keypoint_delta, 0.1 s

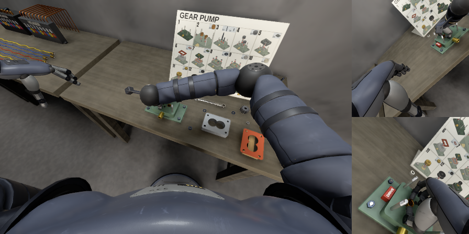R -65 504 392, 2 100 5, 28 -5 96, 8, tips 18 31 106, 19 62 108, 7 45 62, -10 42 56, -22 42 51. L -391 313 290, 0 100 0, -52 0 -86, 96, tips 15 12 123, 21 -106 124, 4 -106 125, -13 -107 122, -28 -104 102. Base. Head 1 58. Camera 1405, 0 85 52, 100 0 0

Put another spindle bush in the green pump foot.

R500492500498501497501500506t500499500i500500500m500500500r500500500l501499501 L500500500 B500500500
